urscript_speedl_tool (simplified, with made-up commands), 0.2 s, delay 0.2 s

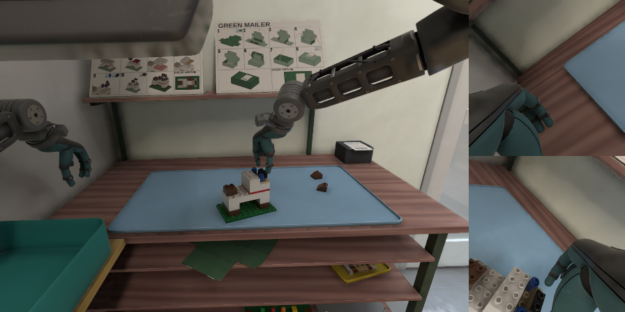R 77 263 645, 0 100 0, -37 0 93, 27, tips 15 18 124, 15 76 126, 7 44 66, -10 42 59. L -455 272 614, 0 100 0, 2 0 -100, 43, tips 15 -18 124, 24 -76 125, 7 -76 125, -10 -40 66. Base. Camera 399, -1 34 94, 100 3 0

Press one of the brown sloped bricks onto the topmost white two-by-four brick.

right: speedl(in_tool([0.000, 0.000, 0.000, 0.00, 0.00, 0.00]), a=5)
right: rq_move(179)
right: set_thumb([0.000, 0.000, 0.000])
right: set_index([0.000, 0.000, 0.000])
right: set_middle([0.000, 0.000, 0.006])
right: set_ring([0.000, -0.001, 0.005])
left: speedl(in_tool([0.000, 0.000, 0.000, 0.00, 0.00, 0.00]), a=5)
left: rq_move(141)
left: set_thumb([0.000, 0.000, 0.000])
left: set_index([0.000, 0.000, 0.000])
left: set_middle([0.000, 0.000, 0.000])
left: set_ring([0.000, 0.000, 0.000])
set_base([0.000, 0.000, 0.00])
